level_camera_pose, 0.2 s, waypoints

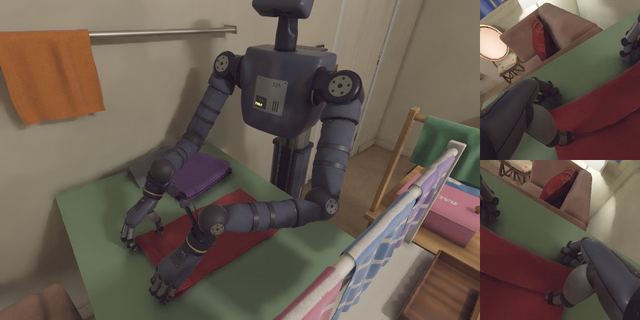R -268 620 525, 13 98 -12, -76 2 -64, 65, tips 15 7 124, 21 87 125, 4 87 125, -13 88 122, -27 89 109. L -158 619 396, -10 98 14, 76 -2 65, 65, tips 15 -7 125, 21 -87 125, 4 -87 125, -13 -87 122, -28 -89 109. Base. Camera 1441, 1 53 85, 100 -3 0
R433655381513598488424502436065t500500500i500500500m500500500r500500500l500500500 L460655349490598514576498565065t500500500i500500500m500500500r500500500l500500500 B500500500

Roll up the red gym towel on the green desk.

R433656381513598489424503436064i500499500l500499500 L460656349490598515576497565064i500501500m500501500
